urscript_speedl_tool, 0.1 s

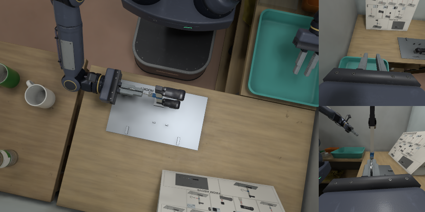R -71 941 165, 98 0 -21, -21 -10 -97, 3. L 441 867 219, -16 64 -75, -98 1 21, 24. Base. Camera 1104, 0 99 12, 100 0 0

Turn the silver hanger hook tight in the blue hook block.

speedl(in_tool([-0.001, -0.001, 0.000, -0.06, 0.05, 0.59]), a=5) # right
rq_move(255) # right
speedl(in_tool([0.000, 0.000, 0.000, 0.00, 0.00, 0.00]), a=5) # left
rq_move(199) # left
set_base([0.000, 0.000, 0.00])
